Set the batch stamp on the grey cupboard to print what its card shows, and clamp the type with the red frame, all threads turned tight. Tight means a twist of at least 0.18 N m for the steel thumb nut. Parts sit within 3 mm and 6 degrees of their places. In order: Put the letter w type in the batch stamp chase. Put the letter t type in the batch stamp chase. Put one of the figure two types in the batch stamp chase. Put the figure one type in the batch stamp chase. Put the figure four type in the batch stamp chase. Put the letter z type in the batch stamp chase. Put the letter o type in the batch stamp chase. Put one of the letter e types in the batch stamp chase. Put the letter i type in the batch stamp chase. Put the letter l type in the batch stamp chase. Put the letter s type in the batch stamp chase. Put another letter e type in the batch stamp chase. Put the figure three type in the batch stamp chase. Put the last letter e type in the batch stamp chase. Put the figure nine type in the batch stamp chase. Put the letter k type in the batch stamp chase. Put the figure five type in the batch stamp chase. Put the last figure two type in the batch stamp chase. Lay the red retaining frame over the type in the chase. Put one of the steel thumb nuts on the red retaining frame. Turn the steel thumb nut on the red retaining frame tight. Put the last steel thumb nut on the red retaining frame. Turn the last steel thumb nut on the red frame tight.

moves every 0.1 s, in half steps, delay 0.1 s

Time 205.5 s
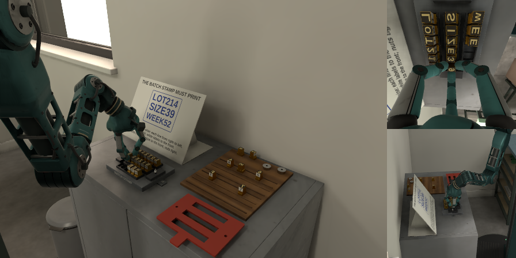C526 R445622454505600503405505468014t500484653i515508653m489506651e425590386

R504504499502500514500
hold
hold
hold
hold
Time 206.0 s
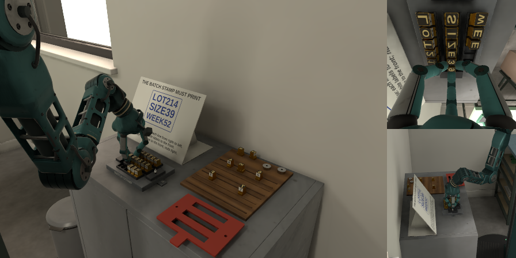C526 R446623454494600505405496468014t500484653i514508653m489506651e427590385

hold
Rt500498500i501501500m498501500
hold
hold
Rt500498500i502501500
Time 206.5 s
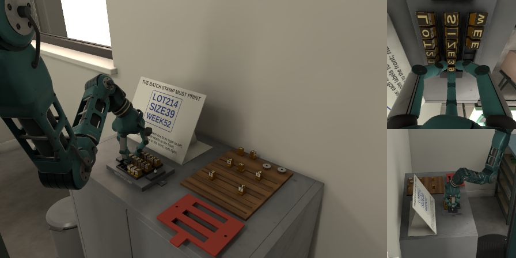C526 R446623454494600505405496468016t500482653i515509653m488507651e427590385

Rt500498500i501500500
Rt500498500
Rt500499500
Rt500501500m501500501
Rm501499500
Rm501499500
Rm500500501
Rm500500501
R500496500i501500500m495503501
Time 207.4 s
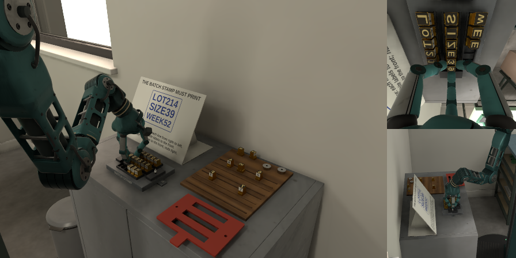C526 R446623454494600505405496468019t500481653i517510653m488507652e427590385

R500478500
R504462499
R526464489500504498500
R555476481502510496500
R591486469504516497500
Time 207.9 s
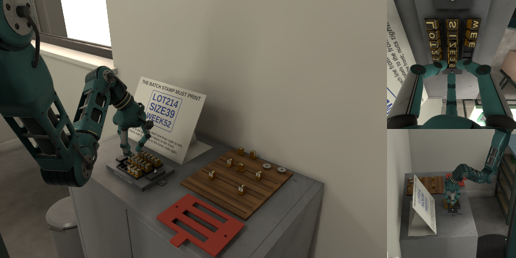C526 R449616452495600505405497470023t500481653i517510653m483510653e428590387

R618490463505522495500
R632494464505526493500
R635496473507528491500
R635498487507530491500
R637498501507530491500
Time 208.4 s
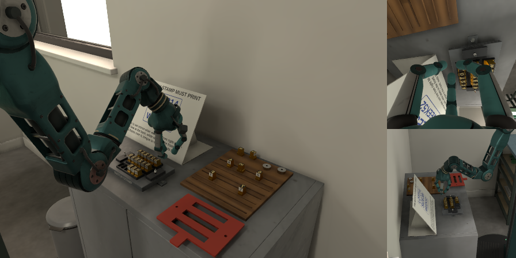C526 R481614444502599511400503491023t500481653i517510653m483510653e436590384

R637500517507530491500
R633502533507528491500
R629502549507526491500
R623502560507524491500
R612504567507522493500
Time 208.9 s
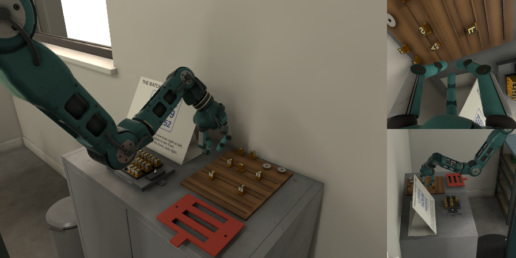C526 R515615452512598515402509516023t500481653i517510653m483510653e452582394

R600506567505518493500
R578510556505512495500
R553512541504508497500
R526516521
R507518509
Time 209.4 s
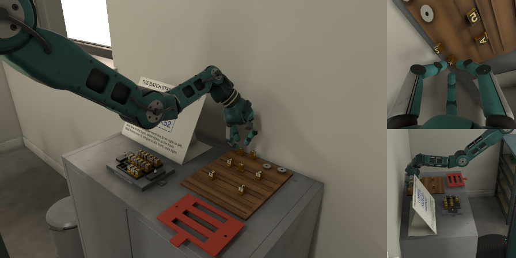C526 R536617465517597517405511529023t500481653i517510653m483510653e467564409

hold
R500504502
hold
hold
hold
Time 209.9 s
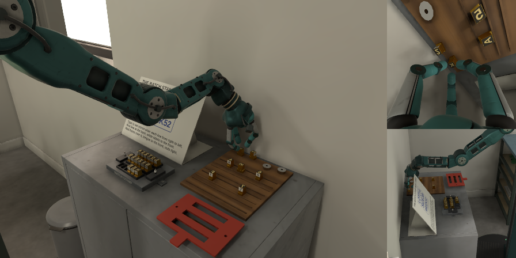C526 R537619465517597517405512529023t500481653i517510653m483510653e468562410

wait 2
R500508500
R500518500
R500524500
R500524500
R500514500
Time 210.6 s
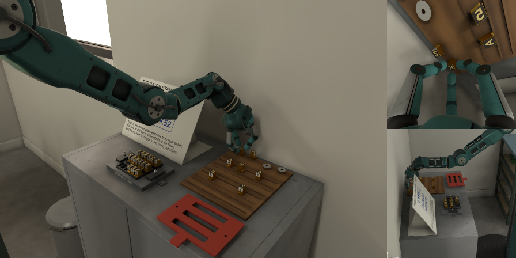C526 R537623465517597517405512529023t500481653i517510653m483510653e468562410

R500504500
hold
hold
Rt500506500i494497500m505497500
hold
Rt500506499i494497499m506497499
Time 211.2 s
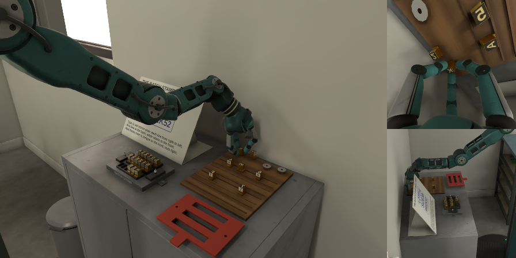C526 R537624465517597517405512529019t500483653i515509653m484509653e468562410

Rt500503498m504498498
Rt500506497i495497497m508495496
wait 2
Rm507496496
Rt500504498i499499499m506497497
hold
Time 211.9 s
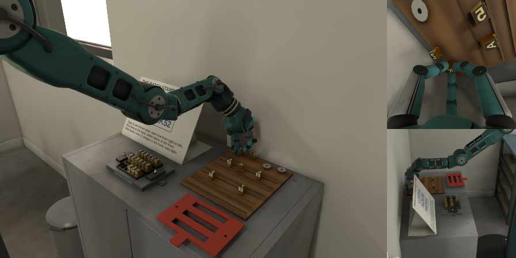C526 R537624465517597517405512529013t500484653i511506652m485508653e468562410

hold
R500472500
R498444498
R482436486500496500500
R460452469500490502500
R436468451499482504500t500505498m506496497
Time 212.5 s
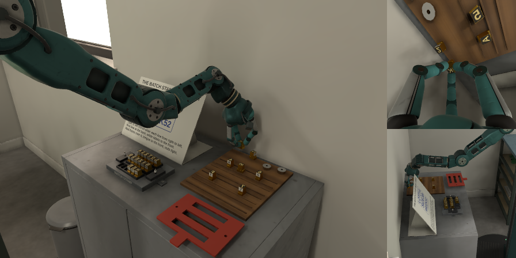C526 R536617465517597517405512528014t500484653i511506652m485508653e467565408

R419478441499478504500i497498498m507495496
R403488437499472504500
R394492442499466504500t500506498i498498499
R384496457498460504500
R378500476498456504500
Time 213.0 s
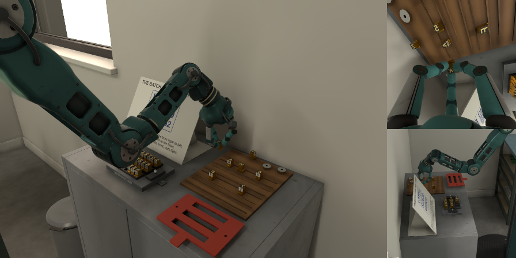C526 R517610452512597520401510510013t500484653i510506651m486508653e453582393

R375504500498452504500
R377506519499450504500
R377508531500450502500
R380510539500450502500
R383512548502450500500
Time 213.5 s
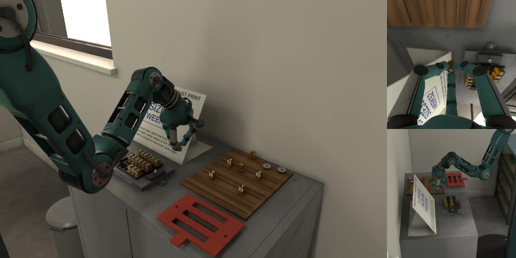C526 R482611451501598522406508466013t500484653i511506652m486508653e438590383

R386514554502452500500
R387516560502454500500
R391520563504456499500
R397524566504460499500
R403528562504464499500
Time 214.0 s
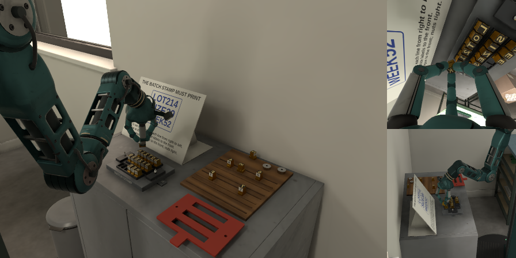C526 R452615465493597521429510430013t500484653i511506652m486508653e431591383

R421534552504472499500
R443544537504482501500
R469540522502490500500
R489528509
R500516502i499499500m506495497
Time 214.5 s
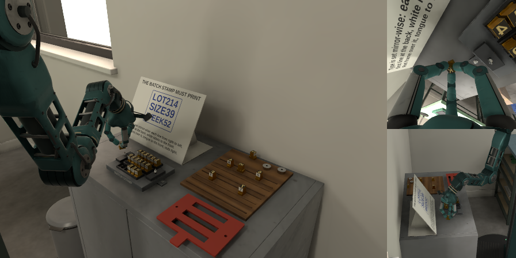C526 R434624476489597521447512416013t500484653i511506652m486508653e427590387

R502510498t500505498i500499500m505495497
R500506498m505495497
Rm505495497
Rm505495497
Rm505495497
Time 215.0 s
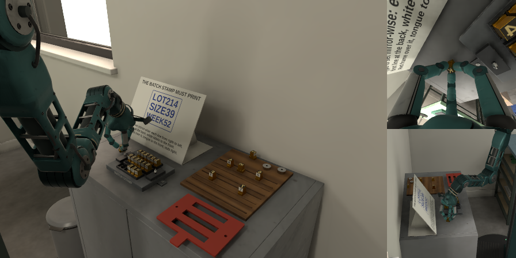C526 R434627477489597521447512416014t500484653i511506652m485508653e427590386

Rm505496498
Rt500502499m502498499
Rt500499500i501500500m499500500
hold
Rt500498500i502501500m499501500
Rt500498500i503502500m498501500
Rt500496500i504502500m497502500
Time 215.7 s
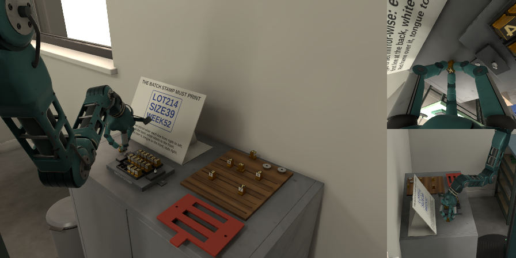C526 R434627477489597521447512416017t500482653i512507652m484509653e427590386

hold
Rt500499499i503502500m500500499
hold
hold
R502488500t500501500i501501501
R502470500
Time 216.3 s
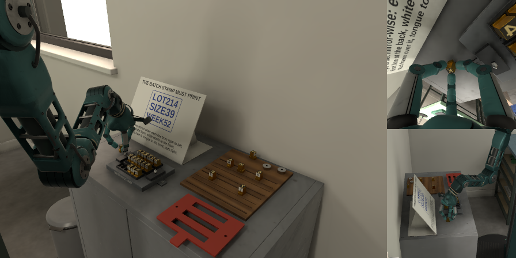C526 R434627477489597521447512416023t500480652i516509652m482510653e427590386

R500468502496508503500
R498478504487520506500
R498492504479538509500
R499496506472554511500
R499498506473564507500
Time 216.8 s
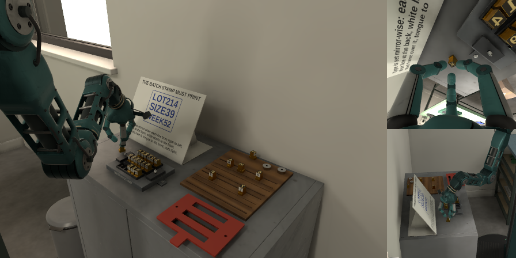C526 R433621477488598515435504424023t500480653i517510653m482510652e426588393

R497498506475568503500
R498498504480570495500
R498498504485568490500
R496502501489560489500
R496504501494550487500
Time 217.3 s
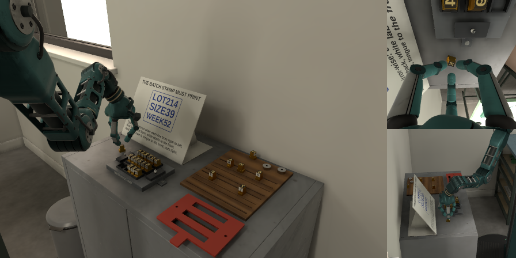C526 R433621478492600502403493475023t500480653i517510653m482510652e423579408

R500506502495536489500
R500508502497520494500
R500508500499510496500
hold
hold
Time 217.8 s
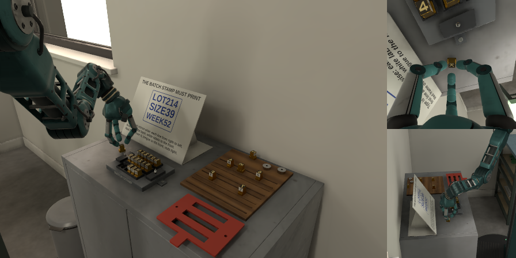C526 R433623478500600500400500503023t500480653i517510653m482510652e420574414

hold
hold
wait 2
R500506500502500500500
R498514502
R498518500
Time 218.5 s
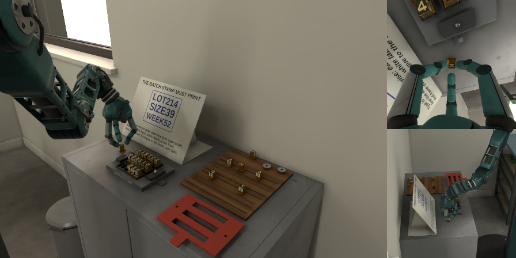C526 R433624478500600500400500504023t500480653i517510653m482510652e420575414

R500518500
hold
R500504500
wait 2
Rt500505500i495497500m504497500
hold
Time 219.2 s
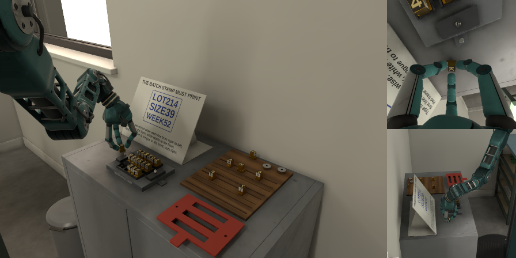C526 R433627478500600501400500504023t500480653i517510653m482510652e420575413

Rt500505500i495497500m504497500
Rt500500499i499500499m505497500
hold
Rt500505498i494497497m502499498
Rt500508498i491495497m504498497
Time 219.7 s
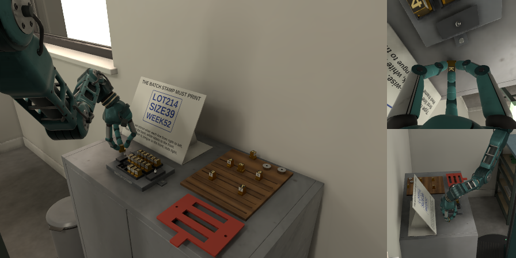C526 R433627478500600501400500504015t500482653i515509653m489506653e420575413

hold
Rt500506498
Ri492495496
hold
hold
